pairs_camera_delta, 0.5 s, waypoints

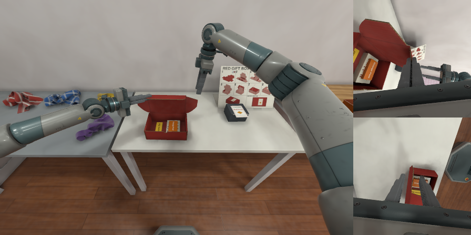R 117 -151 698, -11 72 69, -3 69 -72, 40. L -147 -109 689, 76 -28 59, 1 -90 -44, 2. Base. Head 0 43. Camera 1436, 0 -72 -69

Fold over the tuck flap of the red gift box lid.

R: position x=+1 y=+0 z=+3 rotation rx=+0.0 ry=+0.0 rz=+0.1 | L: position x=+2 y=-20 z=+0 rotation rx=-29.5 ry=-0.7 rz=+0.7 grip=+28 | base forward=+0 left=+0 turn_left=+0.0
